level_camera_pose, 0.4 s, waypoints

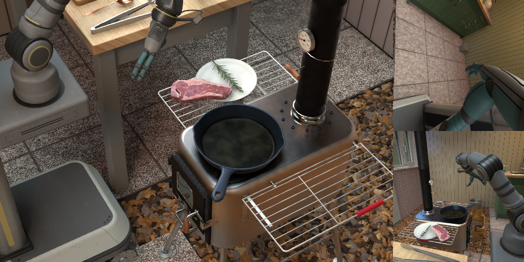R -114 1089 1280, -26 95 15, -39 4 -92, 81, tips 13 -31 89, 18 110 90, 3 110 91. Camera 1427, 0 72 69, 100 -1 0
R472772570474595515461504408081t500500500i500500500m500500500

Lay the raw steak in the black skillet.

R476781579455585528509535407081t499500500
